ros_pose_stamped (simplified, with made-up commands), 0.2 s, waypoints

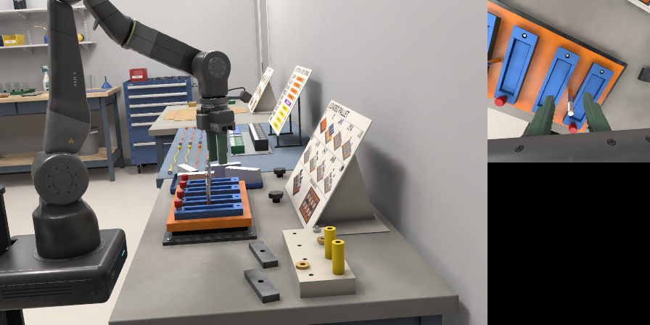R 426 83 172, 0 0 -100, 50 -87 0, 38. Base. Camera 449 -1183 454, 3 97 -23, 100 -4 -6
pose: {position: {x: 0.4258, y: 0.0834, z: 0.1724}, orientation: {x: -0.966, y: -0.258, z: 0.000, w: 0.001}}
gripper: {position: 0.0377}
base: {forward: 0.0000, left: 0.0000, turn_left: 0.000}

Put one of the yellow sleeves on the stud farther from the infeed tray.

pose: {position: {x: 0.4834, y: -0.0231, z: 0.1764}, orientation: {x: -0.965, y: -0.262, z: 0.001, w: -0.002}}
